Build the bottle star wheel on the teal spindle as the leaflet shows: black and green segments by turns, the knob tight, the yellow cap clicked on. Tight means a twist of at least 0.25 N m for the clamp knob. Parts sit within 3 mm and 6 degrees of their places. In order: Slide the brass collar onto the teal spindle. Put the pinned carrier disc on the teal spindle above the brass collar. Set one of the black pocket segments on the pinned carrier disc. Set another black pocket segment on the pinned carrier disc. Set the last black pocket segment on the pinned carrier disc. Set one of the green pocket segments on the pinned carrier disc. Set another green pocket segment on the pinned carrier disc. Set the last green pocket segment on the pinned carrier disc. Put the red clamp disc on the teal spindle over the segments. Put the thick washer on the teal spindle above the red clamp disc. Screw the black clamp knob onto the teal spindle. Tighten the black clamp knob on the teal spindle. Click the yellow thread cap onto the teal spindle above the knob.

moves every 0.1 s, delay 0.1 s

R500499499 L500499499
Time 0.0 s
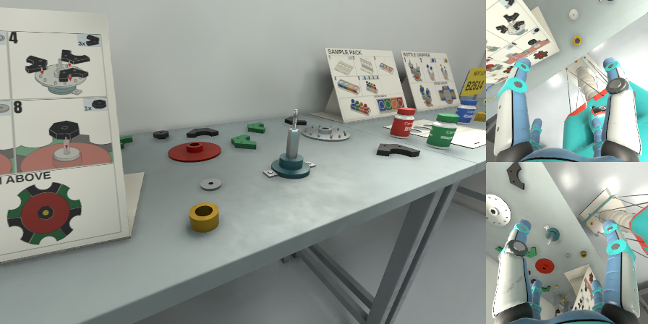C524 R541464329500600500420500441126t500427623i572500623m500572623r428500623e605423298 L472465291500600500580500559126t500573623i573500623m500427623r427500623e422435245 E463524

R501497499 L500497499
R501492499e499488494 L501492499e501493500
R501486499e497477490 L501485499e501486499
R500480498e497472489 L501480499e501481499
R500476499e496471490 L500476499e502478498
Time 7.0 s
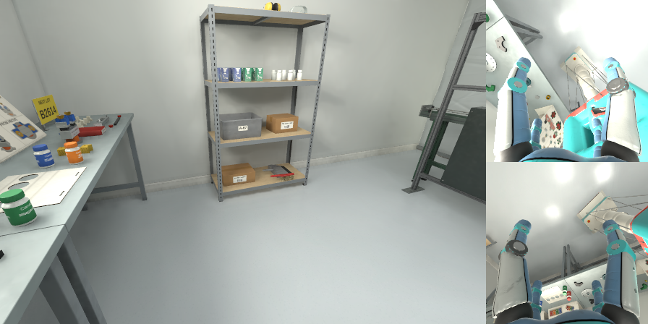C524 R541464330500600500419500441126t500427623i572500623m500572623r428500623e598412285 L472465292500600500580500559126t500573623i573500623m500427623r427500623e423435244 E463524

B501500499
B508500494
B519499476
R500500503 B531498465
B543499476
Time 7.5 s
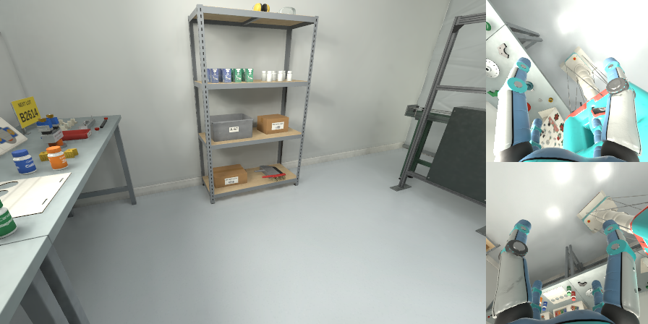C524 R541464329500600500419500441126t500427623i572500623m500572623r428500623e598412286 L472465292500600500580500559126t500573623i573500623m500427623r427500623e424435241 E463524

B550499471
B554499462
L501499500 B555498460
B550497467
B540496480
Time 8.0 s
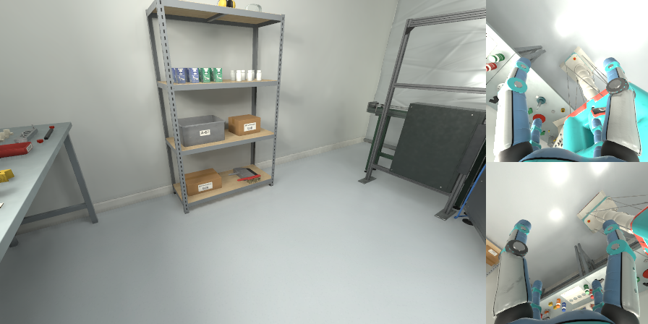C524 R541464330500600500419500441126t500427623i572500623m500572623r428500623e599412285 L472465292500600500580500559126t500573623i573500623m500427623r427500623e425435240 E463524

B528495494
R501497495 L501497495 B514494508
R503497495 B504494518
B500494517
B499495517
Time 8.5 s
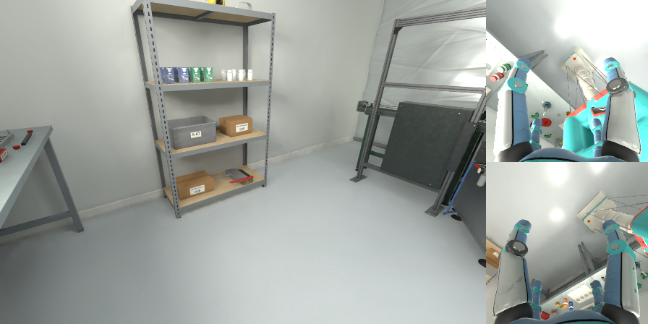C524 R541464329500600499419500441126t500427623i572500623m500572623r428500623e599412284 L472465292500600500580500559126t500573623i573500623m500427623r427500623e423435244 E463524

B499496522
R499499501 B500496529
R499499500 B501497535
B501498542
L499499499 B501499549
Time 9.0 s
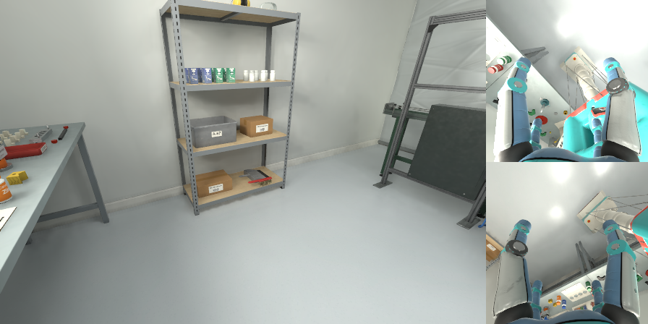C524 R541464330500600500419500441126t500427623i572500623m500572623r428500623e599412284 L472465292500600500580500559126t500573623i573500623m500427623r427500623e423435245 E463524

L499499499 B502500554
B503502559
R499499500 B503503565
B503504569
B504506572
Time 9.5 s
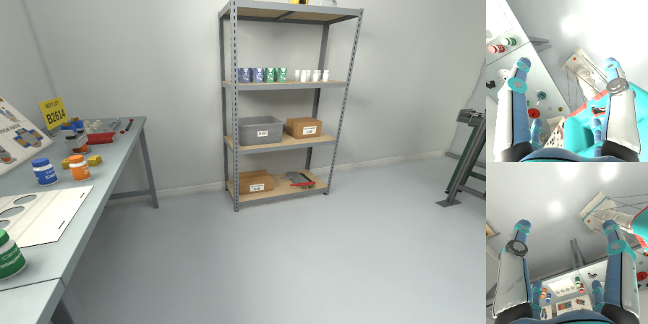C524 R540464330500600499419500441126t500427623i572500623m500572623r428500623e600412283 L472465292500600500580500559126t500573623i573500623m500427623r427500623e424435245 E463524

B504508575
L499499500 B504510577
B504512578
B504514577
B505517575
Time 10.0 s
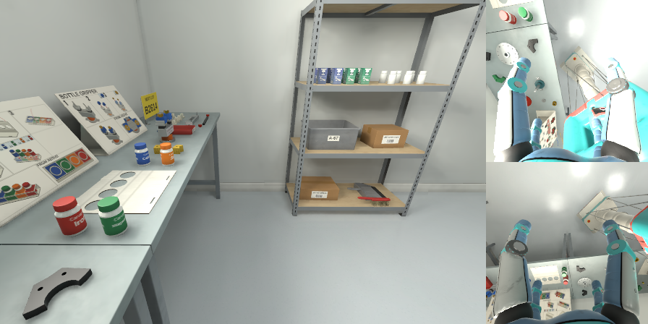C524 R540464330500600499419500441126t500427623i572500623m500572623r428500623e600412282 L472465292500600500580500559126t500573623i573500623m500427623r427500623e424435245 E463524

R500499499 B506519576
B505521574
B505522573
B505525573
B505528565
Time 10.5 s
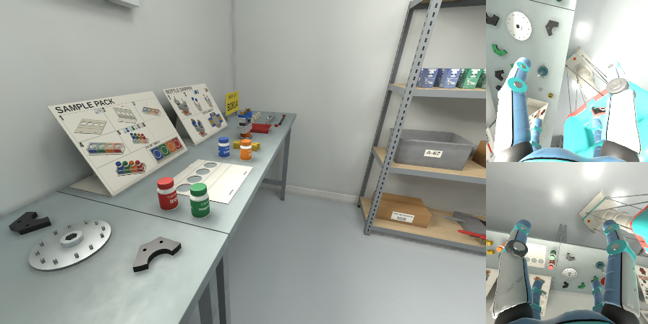C524 R540464330500600499419500441126t500427623i572500623m500572623r428500623e600412282 L472465292500600500580500559126t500573623i573500623m500427623r427500623e424435246 E463524

B504530560
B503533556
B503535550
B503538546
B502540543
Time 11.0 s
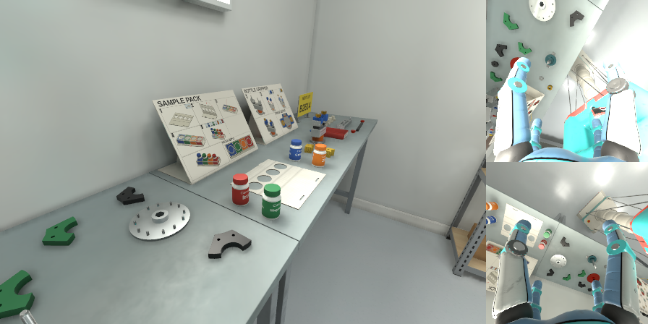C524 R540464330500600500419500441126t500427623i572500623m500572623r428500623e599412283 L472465292500600500580500559126t500573623i573500623m500427623r427500623e423435245 E463524

B501541539
B500543532
B499545525
B499546522
B499548519
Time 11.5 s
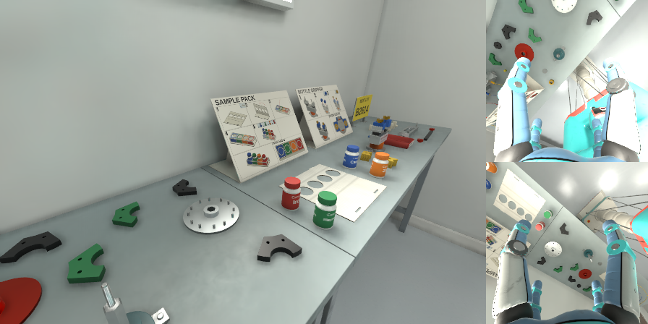C524 R540464330500600499419500441126t500427623i572500623m500572623r428500623e599412284 L472465292500600500580500559126t500573623i573500623m500427623r427500623e423435244 E463524

R499499500 B498549511
R501499499 B497550503
B496550505
B496550506
hold
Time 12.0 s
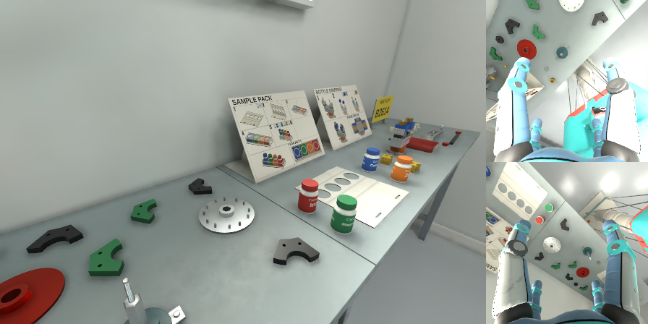C524 R541464329500600499419500441126t500427623i572500623m500572623r428500623e598412285 L472465292500600500580500559126t500573623i573500623m500427623r427500623e422435243 E463524

hold
hold
hold
hold
hold
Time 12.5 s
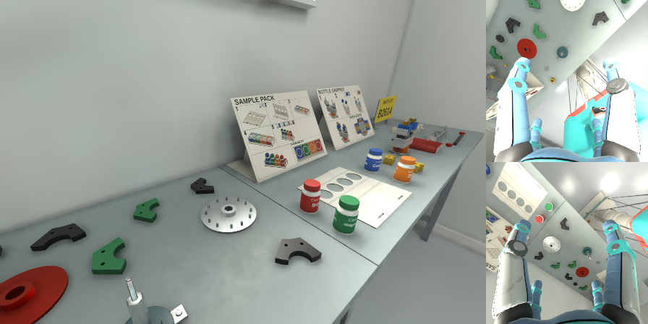C524 R541464329500600499419500441126t500427623i572500623m500572623r428500623e598412285 L472465292500600500580500559126t500573623i573500623m500427623r427500623e423435243 E463524

hold
hold
hold
hold
B500500500 E503509
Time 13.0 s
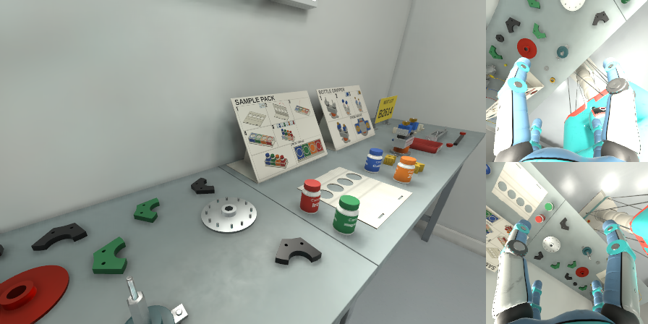C524 R541464329500600499419500441126t500427623i572500623m500572623r428500623e598412285 L472465292500600500580500559126t500573623i573500623m500427623r427500623e423435243 E463524

E511532
E522560
E529580
E529579
E520556
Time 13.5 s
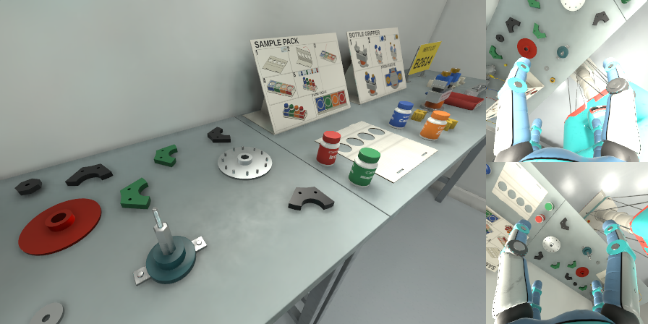C539 R550459327500600499414500448126t500427623i572500623m500572623r428500623e603407277 L477460295500600500585500552126t500573623i573500623m500427623r427500623e424429252 E468538

hold
R500499500
hold
hold
hold
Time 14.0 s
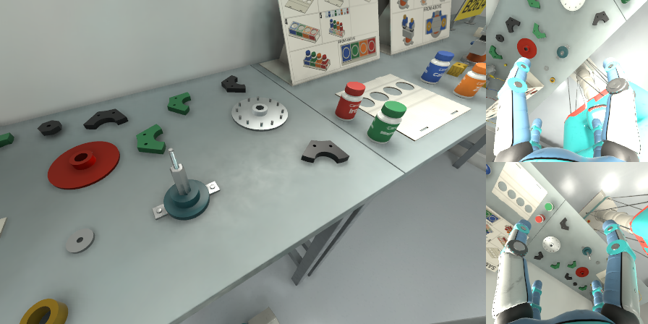C547 R555456325500600499412500453126t500427623i572500623m500572623r428500623e605404273 L481457298500600500588500547126t500573623i573500623m500427623r427500623e426426257 E471547

hold
R507507500t500502500i498500500m500498500r502500500e511509505 L497508496t500497500i497500500m500503500r503500500e492500498
R515517501t500511500i489500500m500489500r511500500e524520512 L493520492t500489500i489500500m500511500r511500500e483501495
R525527503t500512500i488500500m500488500r512500500e536533518 L489532489t500488500i488500500m500512500r512500500e475508496
R531535505t500510499i489500499m500489499r511500499e539539515 L485540486t500490500i489500500m500511500r511500500
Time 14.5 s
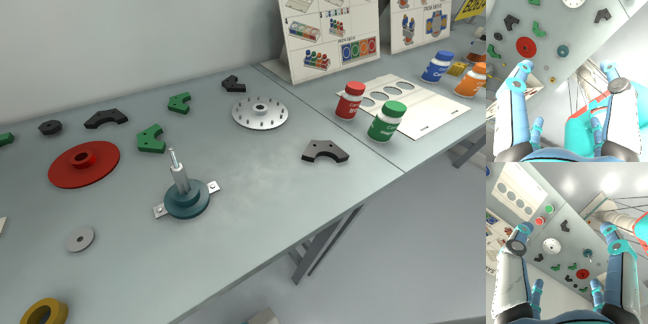C547 R559461326500600500412500453118t500434624i566500624m500566624r434500624e610408276 L479463296500600500588500547118t500566624i566500624m500435624r434500624e422426256 E471547

R532540505t500507499i490500499m500490499r510500499e533536507 L483545484500499500500t500493500i489500500m500511500r511500500
R532541505t500506500i489500500m500489500r511500500e522521494 L482547483t500494500i489500500m500511500r511500500
R533540504t500505500i488500500m500488500r512500500 L482547483t500495500i489500500m500511500r511500500
R534541504t500506500i488500500m500488500r512500500 L482547483t500495500i489500500m500511500r511500500
R531543506500499499500t500507500i488500500m500488500r512500500 L482547483500499500500t500493500i489500500m500511500r511500500
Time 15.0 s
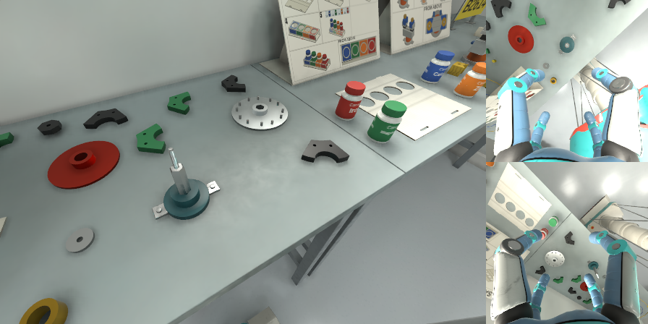C547 R577483329499600500412499453090t500446623i549500623m500549623r451500623e625422277 L469489287500600501588500548090t500554624i549500623m500451623r451500623e406438254 E471547

R524545509t500508500i488500500m500488500r512500500 L482548483t500492500i488500500m500512500r512500500e477532494
R508546514t500509500i494500500m500494500r506500500 L483548484t500491500i489500500m500511500r511500500e478534493
R491544519501499500500t500509500i495500500m500495500r505500500 L483548484t500492500i495500500m500505500r505500500
R475537521501498500500t500512500i496500500m500496500r504500500 L482547484t500490500i496500500m500504500r504500500
R464530521t500503500i493500499m500493499r507500499 L482547483500499500500t500497499i494500498m500506498r506500498
